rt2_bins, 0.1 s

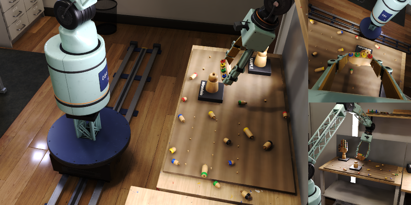R 736 -237 173, -35 13 -93, -12 98 18, 92. Base. Camera 690 -1370 917, -16 75 -64, 98 21 0

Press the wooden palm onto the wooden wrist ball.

0 121 137 134 116 146 123 135 128 128 128
